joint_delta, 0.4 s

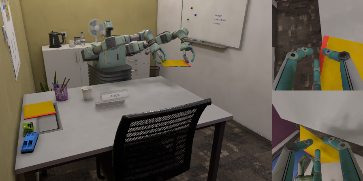R joints 113 -10 -86 66 113 -87 -44, 561 220 226, 45 34 -82, -80 55 -21, 32, tips 0 -23 146, 23 12 148, -20 11 147. L joints 121 48 -109 64 -101 87 -83, 662 407 224, 50 -9 -86, 23 -94 23, 30, tips 0 23 147, 20 -11 147, -18 -14 146. Torso joints 153. Base. Camera 1904 -842 625, -80 49 -36, 52 85 0

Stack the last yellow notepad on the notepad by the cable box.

R498501502503490512504485t500500500i476501491m500500500 L501497501506504505512508t500500500i500500500m483521498 B500497493
